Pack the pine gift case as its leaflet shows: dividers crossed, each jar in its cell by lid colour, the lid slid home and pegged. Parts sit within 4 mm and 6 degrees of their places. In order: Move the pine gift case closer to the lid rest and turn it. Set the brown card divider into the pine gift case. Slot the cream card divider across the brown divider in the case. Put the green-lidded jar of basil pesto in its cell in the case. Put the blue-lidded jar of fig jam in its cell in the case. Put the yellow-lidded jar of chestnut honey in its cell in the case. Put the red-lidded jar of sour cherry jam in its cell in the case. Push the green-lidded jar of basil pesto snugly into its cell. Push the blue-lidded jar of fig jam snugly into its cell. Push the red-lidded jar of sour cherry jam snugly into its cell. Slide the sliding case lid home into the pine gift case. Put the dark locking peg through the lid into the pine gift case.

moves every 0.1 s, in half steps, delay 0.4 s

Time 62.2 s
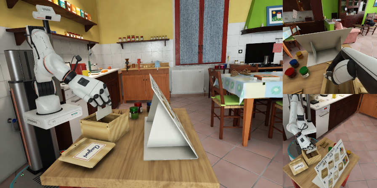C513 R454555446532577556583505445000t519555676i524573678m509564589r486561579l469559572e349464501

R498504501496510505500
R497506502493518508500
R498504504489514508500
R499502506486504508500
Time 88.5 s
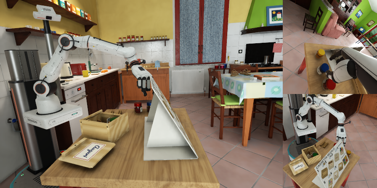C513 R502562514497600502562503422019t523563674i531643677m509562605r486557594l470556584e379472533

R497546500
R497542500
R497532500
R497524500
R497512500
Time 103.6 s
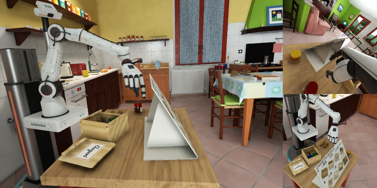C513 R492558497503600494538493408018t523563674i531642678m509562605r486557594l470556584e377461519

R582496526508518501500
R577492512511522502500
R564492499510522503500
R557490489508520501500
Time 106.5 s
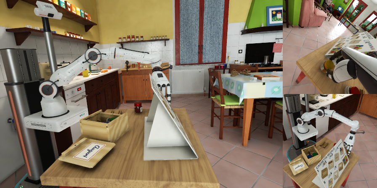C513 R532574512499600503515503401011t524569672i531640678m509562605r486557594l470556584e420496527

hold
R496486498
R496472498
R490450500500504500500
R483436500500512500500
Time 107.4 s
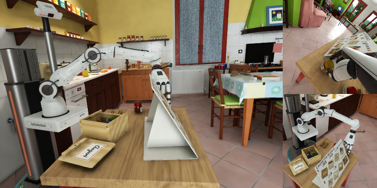C513 R530567512499600504512504401009t525572671i532643677m509562605r486557594l470556584e419494527

R470468503500536503500
R467468500500536503500
R462472493500536503500
R456472485501536502500
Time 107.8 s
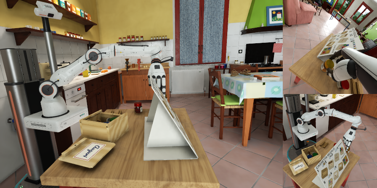C513 R526559512501600503489503401009t525573671i532644677m509562605r486557594l470556584e422499528

R451472475501536502500
R442472463500536503500
R435476451500536503500
R428476441500536503500
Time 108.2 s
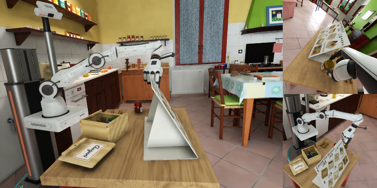C513 R520552512502600503463504407009t525573671i532644677m509562605r486557594l470556584e425504527

R422478434500536503500
R420480428500534503500
R421482425499532506500
R420484420499530506500
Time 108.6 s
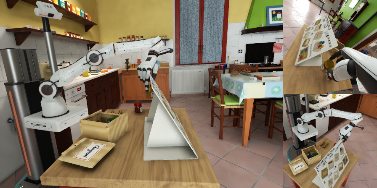C513 R509546504504600503439505421009t525573671i532644677m509562605r486557594l470556584e420494521

R422486421500528503500
R424486419500526503500
R424488419498526504500
R426490418498524504500
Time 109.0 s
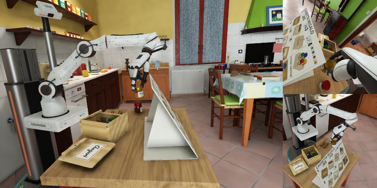C513 R494542488504600502422505438009t525573671i532644677m509562605r486557594l470556584e410482513

R426488418500524503500
R426488418500524503500
R426488418498524504500
R427488420498524504500
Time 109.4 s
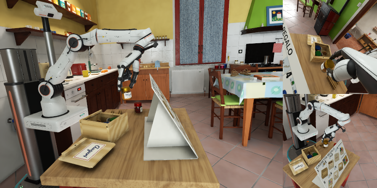C513 R479540471504600502411505454009t525573671i532644677m509562605r486557594l470556584e400474506

R427488420500524503500
R428492421500524503500
R435506427498522504500
R445526441497518502500
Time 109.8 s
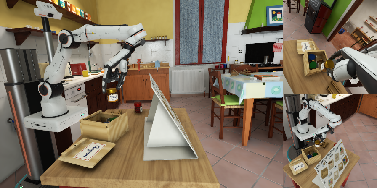C513 R464537454504600501405504470009t525573671i532644677m509562605r486557594l470556584e393470500

R465550464498512501500
R485560486
R497542500
hold
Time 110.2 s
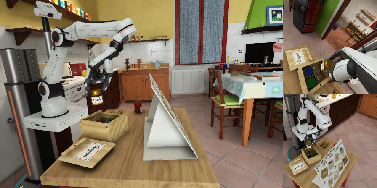C513 R451538438504600501401504486009t525573671i532644677m509562605r486557594l470556584e388469494

R497496502
hold
R498500501500500503500
R505508504499500506500
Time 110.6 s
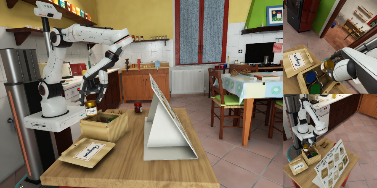C513 R448548434504600501401504490009t525573671i532644677m509562605r486557594l470556584e388469493

R511520504499500508500
R507526502499500508500
R501526502
R494518499
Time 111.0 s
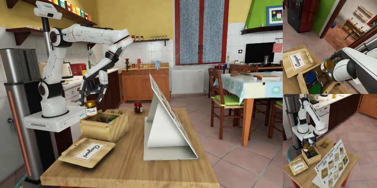C513 R448548435503600500401503490009t525573671i532644677m509562605r486557594l470556584e390470492

R493512498
R495508496
R495508496
R495510496
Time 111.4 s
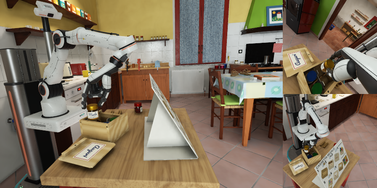C513 R449554435498600500401498490009t525573671i532644677m509562605r486557594l470556584e393472491

R497512500
R504518502498500504500
R508522504496500511500
R509524506495500514500
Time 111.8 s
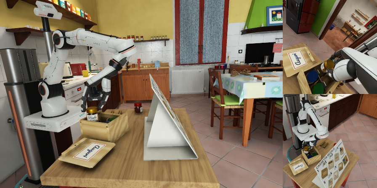C513 R448556434498600500401498490009t525573671i532644677m509562605r486557594l470556584e393473491

R508522504495500514500
R505514504
hold
hold
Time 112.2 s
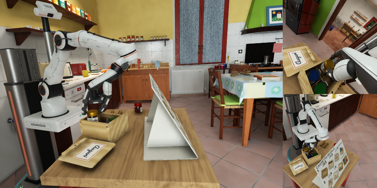C513 R449561434493600498401493490009t525573671i532644677m509562605r486557594l470556584e397476490

hold
R497504500501498502500
R497514500502498503500
R497522500
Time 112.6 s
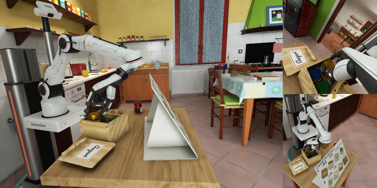C513 R450564435489599496401489490009t525573671i532644677m509562605r486557594l470556584e400478490

R498524501
R498524501
R498522501
R499518498
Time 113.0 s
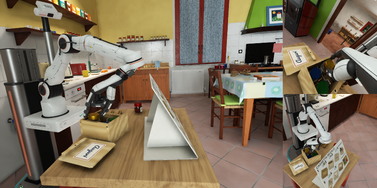C513 R450566435488599497401488489009t525573671i532644677m509562605r486557594l470556584e401479489

R498512501
R498506501
hold
hold
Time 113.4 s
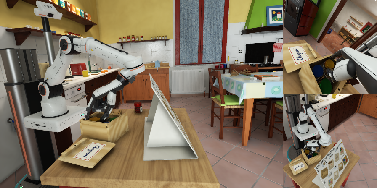C513 R450572435488599497401487489009t525573671i532644677m509562605r486557594l470556584e402481488

hold
hold
Rt498489505i500499500
Rt498483506i500499500
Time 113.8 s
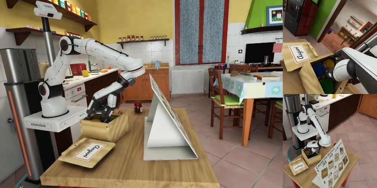C513 R450573435488599497401488489009t525573671i532644677m509562605r486557594l470556584e402481488

Rt498481506i500501500
R497500500t499491502i500501500
Rt500502499
R498500501t501511497
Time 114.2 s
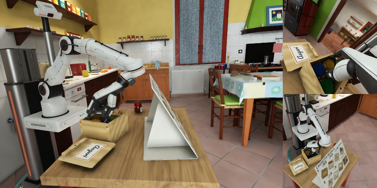C513 R450573435488599497401488489013t524568673i532643677m509562605r486557594l470556584e402481488

Rt502514496
Rt501510497
hold
hold
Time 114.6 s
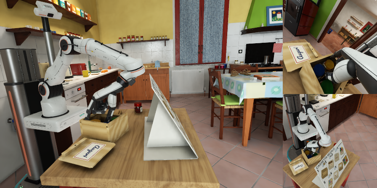C513 R450573435488599497401487489024t523558676i532644677m509562605r486557594l470556584e402481488

Rt501501500
Rt504500500
Rt505500500
R498498501
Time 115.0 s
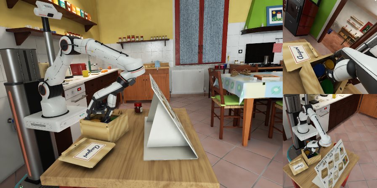C513 R450573435488599497401487489012t524570673i532644677m509562605r486557594l470556584e402481488

Rt501501500
Rt498501500
Rt496501499
R498498501t495501499
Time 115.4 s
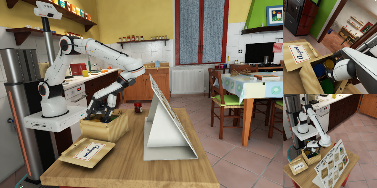C513 R450573435488599497401487489013t528569673i532644677m509562605r486557594l470556584e402481488

R498492501t496502499
R498486501t497501499
R498482501t499501500
R498480501t501500500
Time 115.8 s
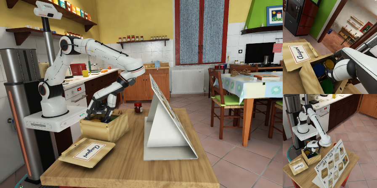C513 R450573435488599497401487489012t525570673i532644677m509562605r486557594l470556584e402481488

R498470501
R500456503
R506446515502496499500t501500500
R515444534502490499500
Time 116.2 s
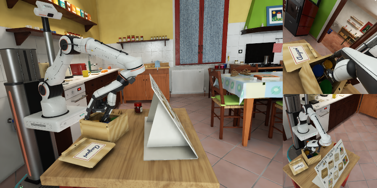C513 R450571435488599497401487489011t522571672i532644677m509562605r486557594l470556584e401480489

R531458561500482497500
R543474583502476496500
R547486595502472496500
R548488597504472495500
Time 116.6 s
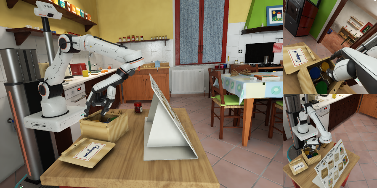C513 R451561437489599498402488487011t524571672i532644677m509562605r486557594l470556584e399477492

R548488597502472493500
R546490591502472493500
R547492595505472494500
R547496592505472494500
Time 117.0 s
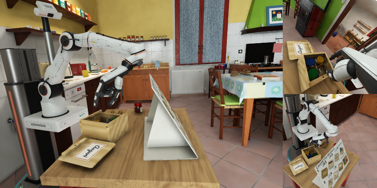C513 R461556455492600497405491469011t524571672i532644677m509562605r486557594l470556584e399474502

R547500592505474494500
R550502595505472494500
R550502593505472494500
R546504591506472495500
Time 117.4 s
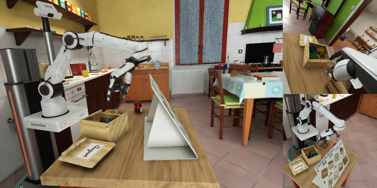C513 R471554476496600498414496450011t524571672i532644677m509562605r486557594l470556584e399473511

R547508592506472495500
R546512588505472494500
R537524569505478494500
R525534546505486496500
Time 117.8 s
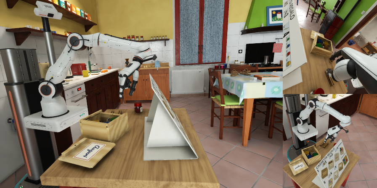C513 R482555497500600500426500433011t524571672i532644677m509562605r486557594l470556584e402475519

R512526523
R504506505502498496500
hold
hold
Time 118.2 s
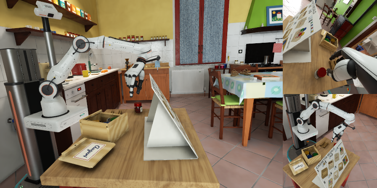C513 R491559514501600503439503421011t524571672i532644677m509562605r486557594l470556584e406479526

hold
hold
R498498497
R496498495
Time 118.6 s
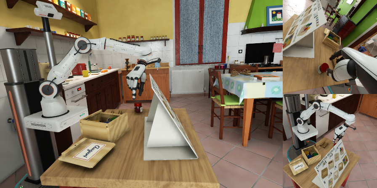C513 R492561516503600504441505419011t524571672i532644677m509562605r486557594l470556584e406479526

hold
hold
hold
Rt499495501i498496501
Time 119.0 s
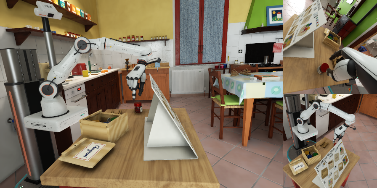C513 R492562516503600504441505419011t524571672i532644677m509562605r486557594l470556584e406479526

Rt499493502
Rt499493502
hold
hold
Rt500499500
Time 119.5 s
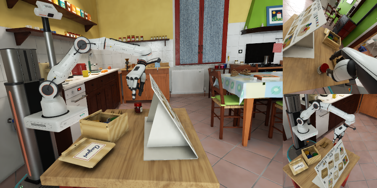C513 R492562516503600504441505419014t523567673i530641678m509562605r486557594l470556584e406478526

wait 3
R497520500498500501500
R498542501
R498548501500500503500
R499538498
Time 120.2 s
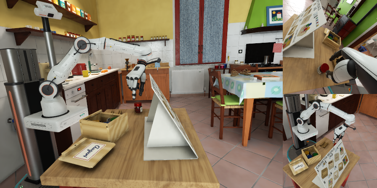C513 R492562516503600504441505419017t523563674i530640678m509562605r486557594l470556584e406478526

R498528497
R496522498
R497510500i500501499
Ri500503499
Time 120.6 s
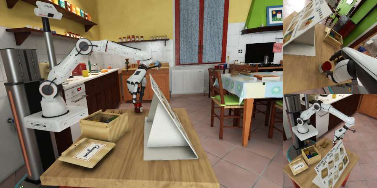C513 R493571516501600503441503419017t523563674i530640678m509562605r486557594l470556584e408481527

Ri500503499
Ri500499500
R499500498
R499500498499498498500
